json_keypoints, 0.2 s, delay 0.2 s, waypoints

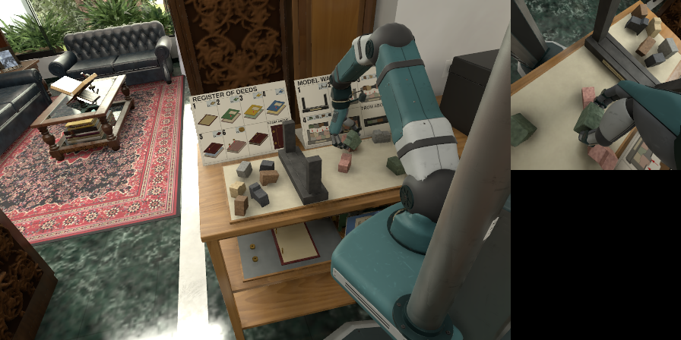R 518 -270 117, -27 -52 -81, 13 81 -57, 47, tips 15 13 124, 23 75 125, 7 76 125. Base. Camera -159 495 733, 72 -37 -59, -52 -85 -11
{"arm": {"points": [551.5, -207.3, 214.2, 514.0, -297.3, 136.6, 523.0, -242.9, 98.3], "thumb": [15.3, 13.1, 124.3], "index": [23.5, 74.8, 125.5], "middle": [6.7, 75.9, 125.0]}, "base": [0.0, 0.0, 0.000]}

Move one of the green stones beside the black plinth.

{"arm": {"points": [581.0, -174.2, 227.8, 517.0, -233.6, 141.4, 555.4, -210.9, 113.4], "thumb": [16.1, 27.4, 122.4], "index": [22.6, 66.2, 124.2], "middle": [6.5, 68.4, 123.2]}, "base": [0.9, 0.0, 0.000]}
